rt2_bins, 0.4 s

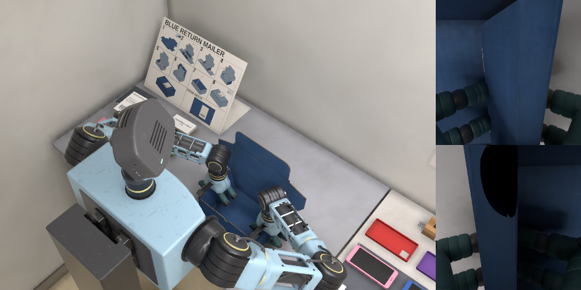R 388 -151 -2, 0 -6 -100, 3 100 -6, 3, tips 19 -8 107, 19 11 107, -19 11 107, -19 -8 106. L 394 84 3, 0 4 -100, 3 100 4, 20, tips 18 14 107, 19 -23 107, -19 -23 107, -19 14 107. Base. Camera -309 -546 1410, 48 43 -77, 66 -75 0

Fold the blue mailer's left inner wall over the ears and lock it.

0 128 128 128 128 128 128 255 128 128 128 128 128 128 128 128 128 128 128 128 128 128 127 128 128 128 242 128 128 128 128 128 128 128 128 128 128 128 128 128 128 128
